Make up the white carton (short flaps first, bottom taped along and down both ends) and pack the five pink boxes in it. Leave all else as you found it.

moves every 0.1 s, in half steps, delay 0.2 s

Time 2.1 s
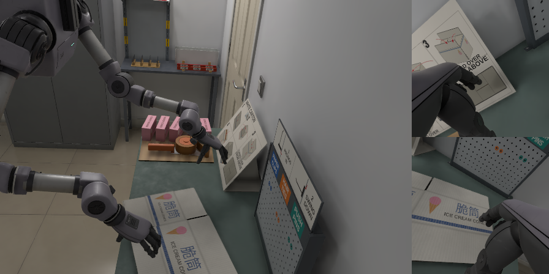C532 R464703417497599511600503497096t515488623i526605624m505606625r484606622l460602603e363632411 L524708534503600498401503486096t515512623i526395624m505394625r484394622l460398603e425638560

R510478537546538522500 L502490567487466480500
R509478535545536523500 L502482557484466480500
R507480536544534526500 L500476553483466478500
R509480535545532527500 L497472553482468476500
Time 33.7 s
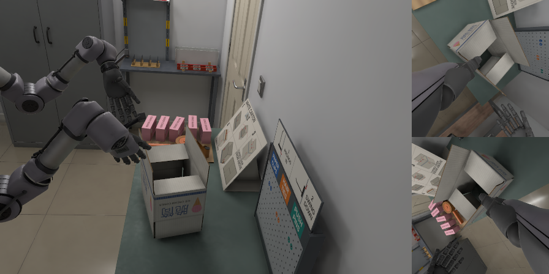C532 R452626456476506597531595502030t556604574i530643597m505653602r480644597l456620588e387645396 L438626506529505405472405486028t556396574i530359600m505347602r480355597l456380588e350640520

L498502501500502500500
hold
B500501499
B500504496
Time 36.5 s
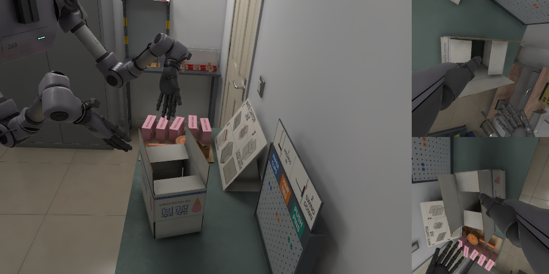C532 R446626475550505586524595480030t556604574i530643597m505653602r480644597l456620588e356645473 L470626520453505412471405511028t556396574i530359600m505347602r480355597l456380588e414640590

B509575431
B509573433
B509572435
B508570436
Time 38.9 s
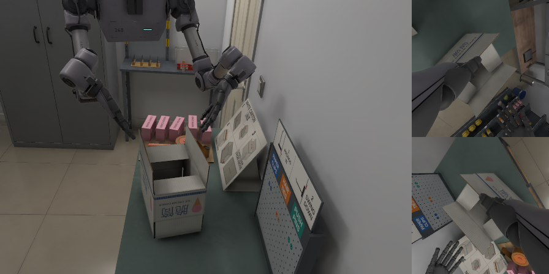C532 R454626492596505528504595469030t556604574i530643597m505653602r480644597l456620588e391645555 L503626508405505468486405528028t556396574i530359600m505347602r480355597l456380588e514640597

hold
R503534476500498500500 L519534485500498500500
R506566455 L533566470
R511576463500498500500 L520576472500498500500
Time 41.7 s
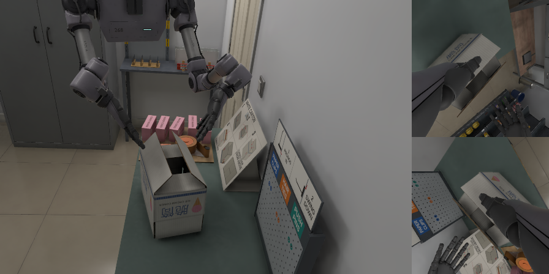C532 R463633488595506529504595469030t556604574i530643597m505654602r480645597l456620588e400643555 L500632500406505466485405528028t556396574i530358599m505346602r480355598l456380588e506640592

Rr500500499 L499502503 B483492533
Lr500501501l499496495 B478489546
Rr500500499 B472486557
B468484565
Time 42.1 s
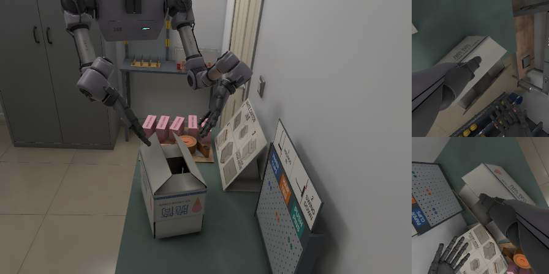C532 R468633494593506536506595469030t556604574i530643597m505654602r480645598l456620588e400643557 L504632510409505460483405527028t556396574i530358599m505346602r480355597l457383591e505640599

B465483571
B463481576
B464481574
B465482573
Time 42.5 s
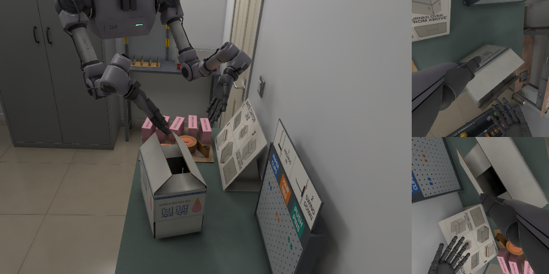C532 R481633516584505554512595471030t556604574i530643597m505654602r480645597l456620588e402643563 L514632538418505442478405523028t556396574i530358599m505346602r480355597l456380589e497640625

B467483569
B471485559
R501498497 B475488549
B481491538
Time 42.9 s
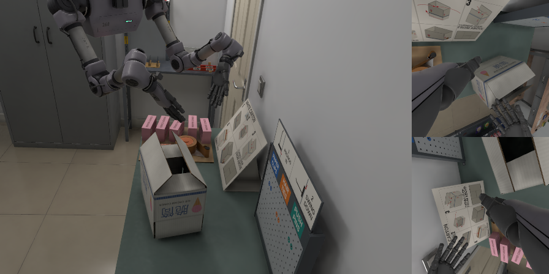C532 R490633542571505571518595474030t556604574i530643597m505654602r480645597l456620588e402643570 L517632570433505426474405518028t556396574i530358599m505346602r480355597l456380589e481640651

B487494526
B494497513
B497501508
B495505515
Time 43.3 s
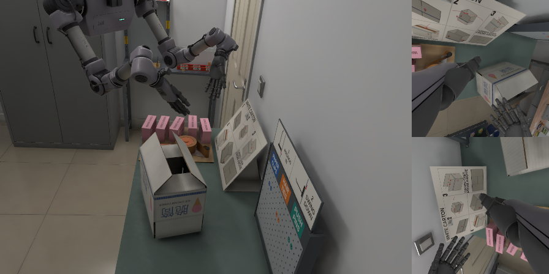C532 R491633554563506577521595476030t556604574i530643597m505654602r480645597l456620588e401643574 L515632585441505420472405515028t556396574i530358599m505346602r480355597l456380589e470640664

B490509529
B485512542
B481515553
B478517563
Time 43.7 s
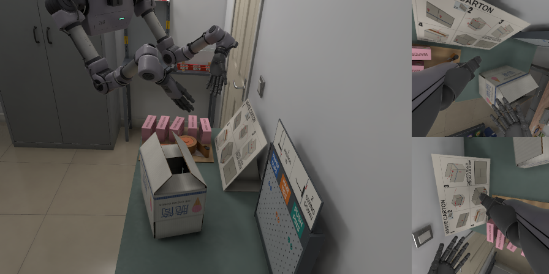C532 R496633564558506581522595478030t556604574i530643597m505654602r480645597l456620588e404643578 L518632597445505416471405513028t556396574i530358599m505346602r480355597l456380589e468640672

B475519570
B473520573
B472520577
B472520577
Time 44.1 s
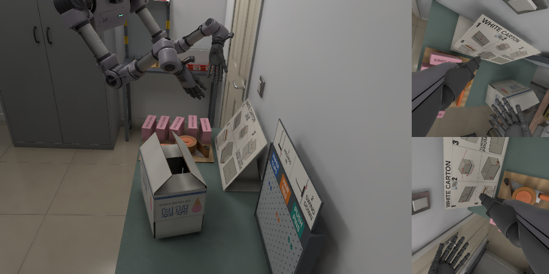C532 R505633599542506591526595482030t556604574i530643597m505654602r480645597l456620588e412643594 L521632635462505407469405508028t556396574i530358599m505346602r480355597l456380589e459640697

B474519573
B476518568
B479516560
B482514550
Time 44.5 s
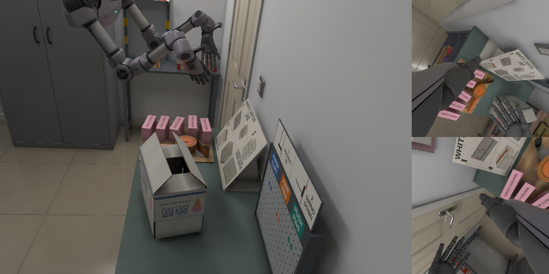C532 R508633636523506597529595488030t556604574i530643597m505654602r480645597l456620588e417643615 L515632674482505402468405502028t556396574i530358599m505346602r480355597l456380589e440640726

B486511538
B491507526
B496503513
hold
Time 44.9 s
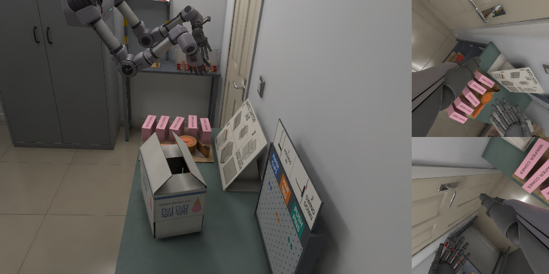C532 R504633667507505600531595493030t556604574i530643597m505654602r480645597l456620588e418643630 L505632706498505400469405496028t556396574i530358599m505346602r480355597l456380589e423640743

hold
hold
hold
R495516472487506499500 L492512496493520483500
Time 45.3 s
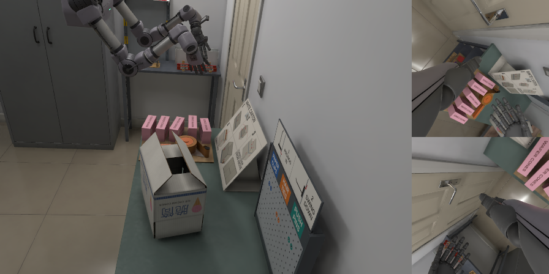C532 R503633668506506600531595493030t556604574i530643597m505654602r480645597l456620588e418643632 L504632707499504400469405496028t556396574i530358599m505346602r480355597l456380589e421640745

R491532443475514495500 L486522493485540464500
R487540431469516494500 L481528493480546456500
R490540435468512495500 L482526495479542454500
R492540435466510496500 L483524497476538451500
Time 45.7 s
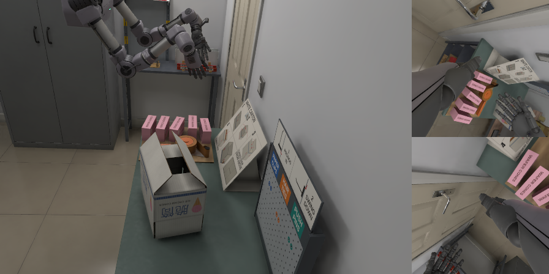C532 R502638660512517598532593480030t556604574i530643597m505654602r480645597l456620588e416644631 L502635706480499402453412510028t556396574i530358599m505346602r480355597l456380589e420640747

R491540436464510497500 L481524496475534449500
R492540438463508499500 L479526497473528449500
R493540440463506499500 L478526496471524447500
R493540440461504500500 L478526496469518444500
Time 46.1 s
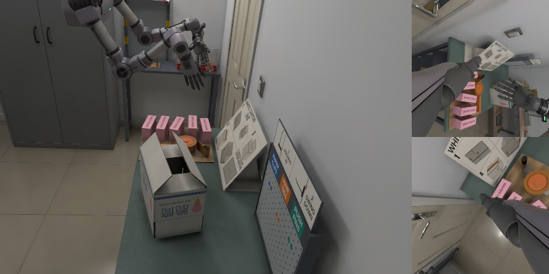C532 R501647646520541589532583455030t556604574i530643597m505654602r480645597l456620588e412647629 L496640706453494412432438540028t556396574i530358599m505346602r480355597l456380589e420639751

R494542437460502501500 L476526497468514442500
R495542438460500501500 L476526497468506442500
R495542438458498502500 L474526498468500442500
R493542440459498504500 L472526497468494442500
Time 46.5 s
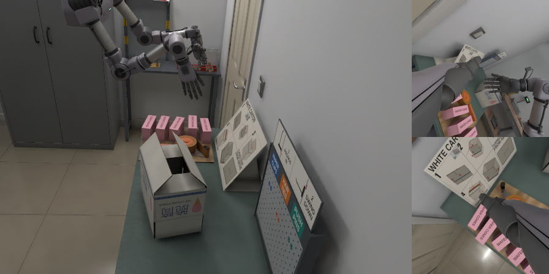C532 R499656632522564574531567433030t556604574i530643597m505654602r480645597l456620588e410648629 L491646705440497420422481559028t556396574i530358599m505346602r480355597l456380589e419640752

R494542441460496505500 L472526497468488442500
R495540443458494506500 L473526499470482445500
R495542443458494506500 L469526501472476444500
R495542446460494508500 L467528501474468447500
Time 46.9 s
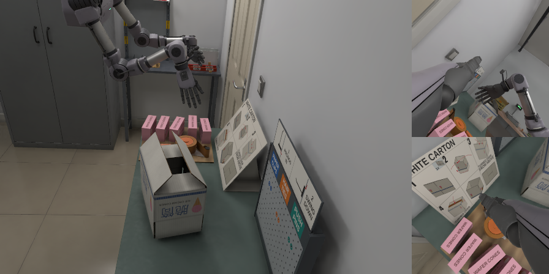C532 R498666618518583552531545417030t556604574i530643597m505654602r480645597l456620588e408649629 L485651705445502416420530553028t556396574i530358599m505346602r480355597l456380589e415642752

R496540447461492510500 L467528498478464450500
R497540446461490510500 L467528498481460450500
R496540447462490511500 L468526500483456454500
R496540447462490511500 L466528499488450457500
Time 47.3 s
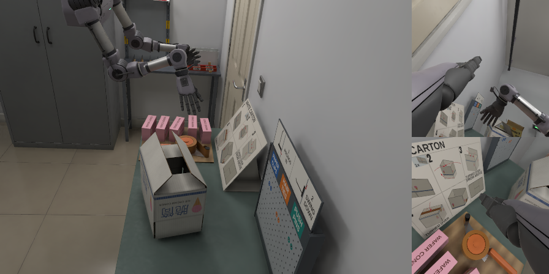C532 R497675605510596526534522409030t556604574i530643597m505654602r480645597l456620588e407649629 L480657704469504405430567526028t556396574i530358599m505346602r480355597l456380589e405647753

R496536452465490512500 L467526498491450462500
R497524471478494507500 L479516497494470477500
R500508490 L494506499497490492500
hold
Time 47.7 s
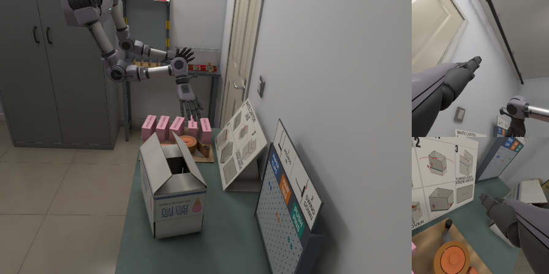C532 R495683594500600501540501408030t556604574i530643597m505654602r480645597l456620588e406650627 L474663704503500400449586498028t556396574i530358599m505346602r480355597l456380589e391652753

L500500500
Rl499503497
Rt514491504i500498502m500499501r500500501
Rt528460520i499495504m500497501r500498502
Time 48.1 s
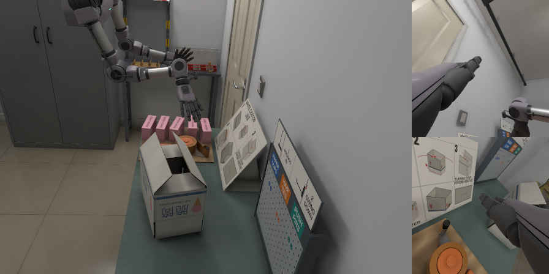C532 R496683593500600500540500409030t556604574i530643597m505654602r480645597l456620588e405650627 L474663704505499400450587497028t556396574i530358599m505346602r480355597l456380589e390652753

Rt518421537i499494504m500488504r500495503l500501498
Rt478393538i499492505m500484502r501491504l500502497
R500500500498500501500t436394515m500485501r501491502l499503497
Rt444432498i500496502m500492499
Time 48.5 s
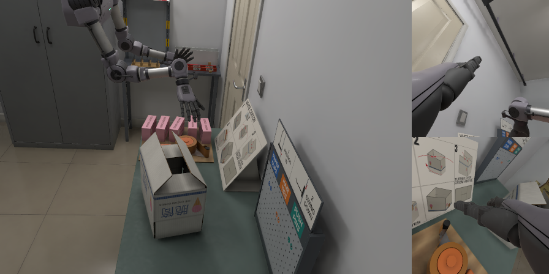C532 R496683593500600500540500408059t582569593i530638601m505649605r480642599l456623585e405650627 L474663704505499400450587497028t556396574i530358599m505346602r480355597l456380589e390652753

R500500500500500500500t463466488
Rt487488492
Rt493495496
Lt501501501i500499498
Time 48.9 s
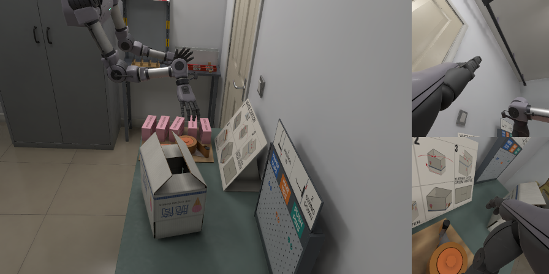C532 R496683593500600500540500409096t522467610i529632604m505634606r481633602l455624583e406650627 L474663704505499400450587497028t556396574i530358599m505346602r480355597l456380589e390652753

Lt515513508i499505506m500505505r500501501l500501500
Lt523540525i498518516m500518514r501509509
Lt508570541i497528520m500534520r502519516l501505505
Lt469589543i497529518m500534516r503526518l502508507
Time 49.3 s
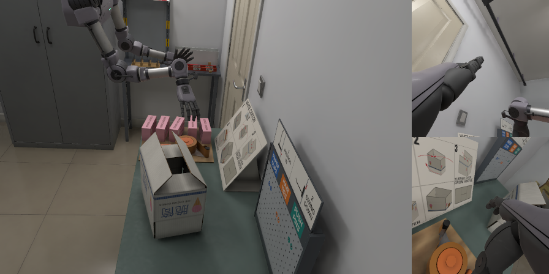C532 R495683593500600500540500409096t515463607i529632604m505634605r481633601l455624583e405650627 L474663704505499400450587497029t559398576i530360601m505347603r480356598l456381589e390652753

Lt444577527i498519510m500528509r503528515l502511509
Lt452549509i499509504m500516503
Lt472523499r501511504l501506504
Lt487511497
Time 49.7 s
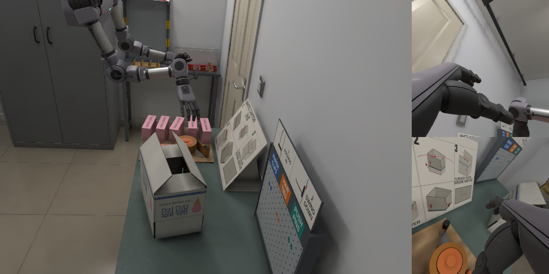C532 R495683593500600500540500408096t515463607i529632604m505634605r481633601l455624583e405650627 L474663704505499400450587497090t536496626i526392623m505389624r483386619l459393600e390652753

R500518500t500503502i500497503m500497503r500497503l501497504 Lt493499499i499506501m500503500r500505501l501505503
R500558500t500507505i499494506m500493506r501494506l501494507 Lt496493500i499509501m500506500r501507501l501505503
R500594500t500508508i499491508m500490508r501491508l502492510 Lt499489501i499511501m500509501r501510500l502507504
R500608500t500509508i499489509m500489509r501489509l501495505 Lt500489500i499511500m500511500r501510500l502508504
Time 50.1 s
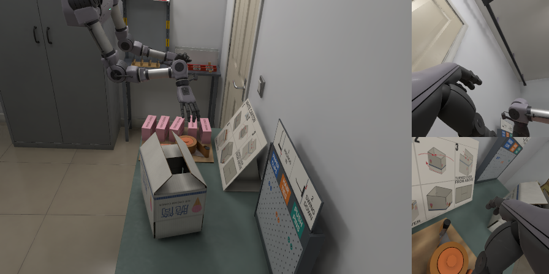C532 R496686593500600500540500408096t515464608i529631606m505632607r481632603l456622585e405650627 L474663704505499400450587497096t516508624i526398625m505395625r484395621l460399604e390652753

R502604499499498498500t500504504i499495504m500495504r501495504l501495504 Lt500489500i499511500m500511500r501511500l502509504
R500598500t500504502i499495504m500495504r501495504 Lt500495500i500505500m500511500r501510500l502509503
R500588500t500503502i500499500m500499500r500497503 Lt500495500i500505500m500505500r500505500l502507502
R500578500t499512506i500493503m500496501 Li500503500m500505500r500505500
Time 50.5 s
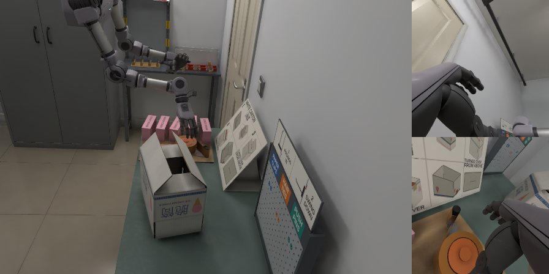C532 R496709593500600499541499409096t515473616i528621614m505622616r482622612l458614594e405650626 L474663704505499400450587497069t515494624i524412625m505408625r485408622l463409608e390652753

R500566500502500499500t500498499i500498501m500498501r500499501 Lt500495500i500502500m500499500r500504500l500502500
R500554500t500500499i500502499m500501500r500499500 Lt500487499i500505500m500503500
R500538500t500513504i500492504m500495503 Lt499500500i500501500r500501500
R500518500t500504502i500498501m500499501 Lm500503500
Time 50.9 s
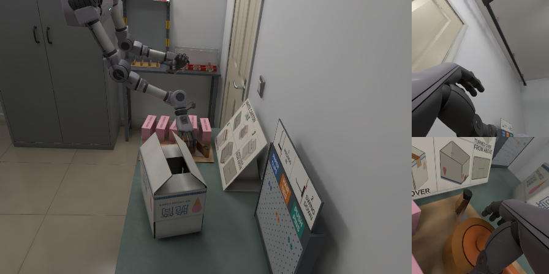C532 R496725593500600500541500409096t515478619i527617616m505618617r483619614l458613595e409649625 L474663704505499400450587497061t515490624i524415625m505413625r486415622l464415610e390652753

Rt500515505i500492504m500494502r500498502l501497503
Rt501493497i500505499m500502500r500500501l500500501
R499502496t501492496r500501500
Rt501489495r500501499
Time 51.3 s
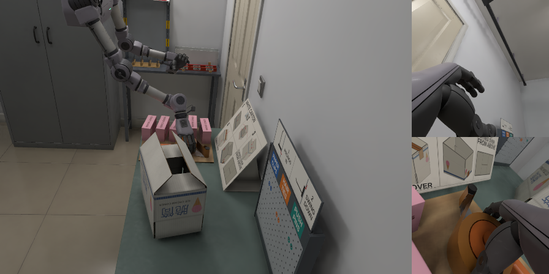C532 R496728594500600500541500409096t514482620i527613618m505616619r483618615l458612595e411648625 L474663704505499400450587497059t515490624i524416625m505415625r486415622l464415610e390652753

Rt501493496i500501499
Rt500500499
Rt500501500i500497502m500498501r500498501l500499501
Rt499498499i499495503m500495503r501495503l501496503
Ri499495503m500495503l501495503
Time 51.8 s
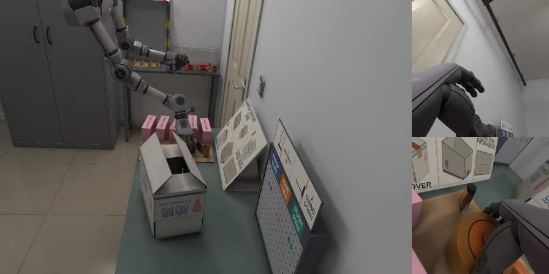C532 R496729593500600500541500409096t516475617i527617617m505618619r483618615l458613595e411648625 L474663704505499400450587497060t514491624i524416625m505415625r486415622l464415610e390652753

Ri499494503m500495503r500495503l501495503
Ri499495503m500495503r500496503l501495503
Ri500501500m500495503r500496503l501496503
Rm500495503r500495503l501497503
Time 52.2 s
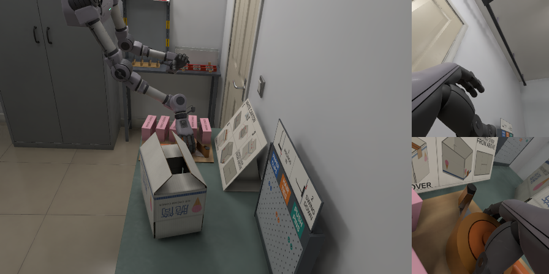C532 R496729593500600500541500409096t515474616i527612620m505613621r483614617l459608599e411648625 L474663704505499400450587497060t514491624i524416625m505415625r486415622l464415610e390652753

Rm500495502r501494502l501497503
Rm500495501r501494501l501497502
Rm500499500r500495500l501496502
Rt500508504i499493503m500497501r500498500
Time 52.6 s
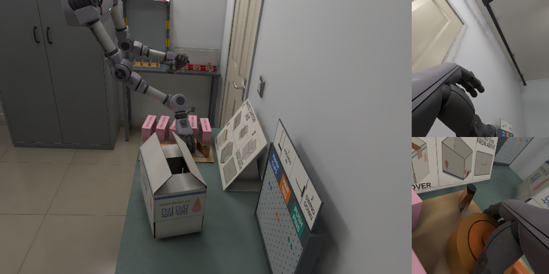C532 R496729593500600500541500409096t515473616i527613621m505607625r484608621l460604602e411648625 L474663704505499400450587497060t514491624i524416625m505415625r486415622l464415610e390652753

Rt500523508i499485505m500493501
Rt500540509i498476506m500487501
Rt501545507i498474505m500485501
Rt501541505i498473506m500478500r500499500
